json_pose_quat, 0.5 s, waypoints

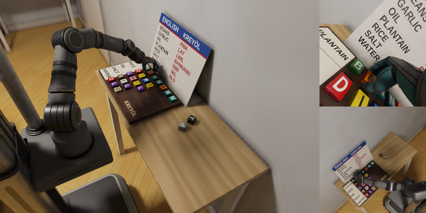R 533 286 38, 7 -4 -100, 100 -1 7, 26, tips 12 20 104, 18 58 105, 3 58 105. Base. Camera 101 -632 755, 34 64 -69, 88 -47 0
{"arm": {"position": [0.533, 0.286, 0.038], "rotation": [0.038, 0.710, 0.703, 0.013], "gripper": 0.026, "thumb": [0.012, 0.020, 0.104], "index": [0.018, 0.058, 0.105], "middle": [0.003, 0.058, 0.105]}, "base": [0.000, 0.000, 0.000]}

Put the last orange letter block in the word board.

{"arm": {"position": [0.534, 0.284, 0.034], "rotation": [-0.004, 0.710, 0.704, 0.009], "gripper": 0.030, "thumb": [0.012, 0.017, 0.104], "index": [0.018, 0.060, 0.106], "middle": [0.003, 0.061, 0.105]}, "base": [0.000, 0.000, -0.001]}
